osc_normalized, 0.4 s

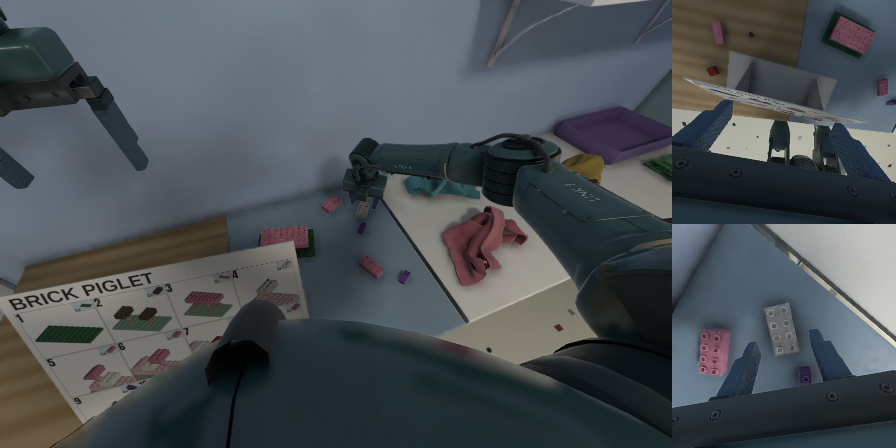R 610 -244 817, 22 -14 -97, -55 -84 0, 56. L 407 199 1186, 0 0 -100, 0 -100 0, 110. Base. Head -15 50. Camera 104 -20 1365, 62 -17 -77, -26 -97 0

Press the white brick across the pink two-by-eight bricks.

[0.061, -0.030, -0.168, 0.000, 0.000, 0.000, -0.02, 0.000, 0.000, 0.000, 0.000, 0.000, 0.000, -1.00, 0.000, 0.000, 0.000, 0.000, 0.000]
